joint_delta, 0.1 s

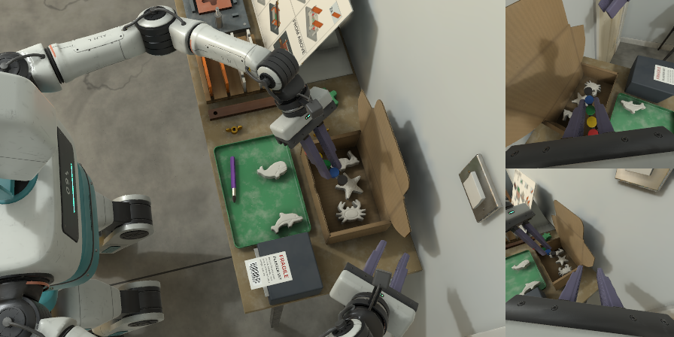R joints 88 34 -49 52 -88 78 -34, 711 -226 1001, 50 58 -64, 75 -66 -1, 34. L joints 86 18 -66 66 -96 70 -10, 656 -7 903, 35 -53 -77, -82 -57 1, 21. Torso joints 202. Base. Camera 439 -408 2033, 5 35 -93, 99 -17 -1

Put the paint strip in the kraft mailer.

R500500500500501500500500 L519448490395476477503496 B500500500
